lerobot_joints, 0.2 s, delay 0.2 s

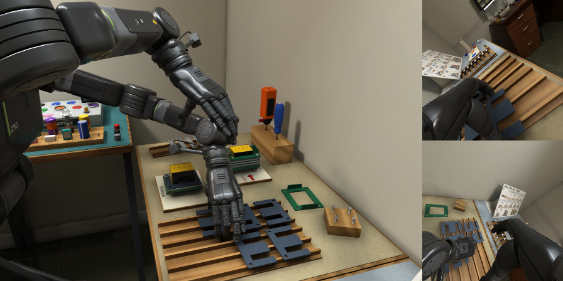R joints 125 30 -107 102 78 -95 106, 522 -159 266, 3 -2 -100, 78 -63 4, 96, tips 15 -25 117, 21 93 126, 4 99 125, -13 117 116, -29 114 95. L joints 74 -2 -76 51 93 -55 -44, 540 -158 23, 1 -9 -100, -8 99 -9, 91, tips 17 25 117, 21 -81 126, 4 -80 126, -13 -117 116, -28 -113 96. Torso joints 256. Base. Camera 455 -765 529, 10 90 -42, 99 -11 0
{"right_j1.pos": 125.1, "right_j2.pos": 29.9, "right_j3.pos": -106.9, "right_j4.pos": 101.7, "right_j5.pos": 78.0, "right_j6.pos": -95.3, "right_j7.pos": 105.5, "right_grip.pos": 100, "right_thumb_x.pos": 15.4, "right_thumb_y.pos": -25.3, "right_thumb_z.pos": 116.7, "right_index_x.pos": 20.7, "right_index_y.pos": 93.2, "right_index_z.pos": 125.6, "right_middle_x.pos": 3.6, "right_middle_y.pos": 98.7, "right_middle_z.pos": 124.9, "right_ring_x.pos": -12.6, "right_ring_y.pos": 117.0, "right_ring_z.pos": 115.8, "right_little_x.pos": -28.5, "right_little_y.pos": 113.8, "right_little_z.pos": 95.4, "left_j1.pos": 74.4, "left_j2.pos": -2.5, "left_j3.pos": -76.2, "left_j4.pos": 50.7, "left_j5.pos": 93.5, "left_j6.pos": -54.6, "left_j7.pos": -43.8, "left_grip.pos": 95, "left_thumb_x.pos": 17.3, "left_thumb_y.pos": 24.9, "left_thumb_z.pos": 116.8, "left_index_x.pos": 20.9, "left_index_y.pos": -81.3, "left_index_z.pos": 125.7, "left_middle_x.pos": 4.3, "left_middle_y.pos": -80.4, "left_middle_z.pos": 126.2, "left_ring_x.pos": -12.6, "left_ring_y.pos": -117.2, "left_ring_z.pos": 115.7, "left_little_x.pos": -28.3, "left_little_y.pos": -113.3, "left_little_z.pos": 95.7, "t1.pos": 256.2, "forward.pos": 0.0, "left.pos": 0.0, "turn_left.pos": 0.0}

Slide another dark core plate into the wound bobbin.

{"right_j1.pos": 125.0, "right_j2.pos": 29.9, "right_j3.pos": -106.9, "right_j4.pos": 101.8, "right_j5.pos": 78.0, "right_j6.pos": -95.2, "right_j7.pos": 105.7, "right_grip.pos": 100, "right_thumb_x.pos": 15.5, "right_thumb_y.pos": -25.3, "right_thumb_z.pos": 116.7, "right_index_x.pos": 20.7, "right_index_y.pos": 93.2, "right_index_z.pos": 125.7, "right_middle_x.pos": 3.7, "right_middle_y.pos": 98.8, "right_middle_z.pos": 124.9, "right_ring_x.pos": -12.7, "right_ring_y.pos": 117.8, "right_ring_z.pos": 115.5, "right_little_x.pos": -28.5, "right_little_y.pos": 113.8, "right_little_z.pos": 95.6, "left_j1.pos": 76.4, "left_j2.pos": -1.8, "left_j3.pos": -77.9, "left_j4.pos": 52.0, "left_j5.pos": 95.3, "left_j6.pos": -54.4, "left_j7.pos": -42.1, "left_grip.pos": 79, "left_thumb_x.pos": 14.7, "left_thumb_y.pos": 21.8, "left_thumb_z.pos": 117.5, "left_index_x.pos": 20.5, "left_index_y.pos": -71.6, "left_index_z.pos": 124.8, "left_middle_x.pos": 4.7, "left_middle_y.pos": -68.4, "left_middle_z.pos": 123.3, "left_ring_x.pos": -12.5, "left_ring_y.pos": -116.7, "left_ring_z.pos": 115.1, "left_little_x.pos": -28.2, "left_little_y.pos": -113.6, "left_little_z.pos": 95.7, "t1.pos": 257.3, "forward.pos": 0.0, "left.pos": 0.0, "turn_left.pos": 0.0}
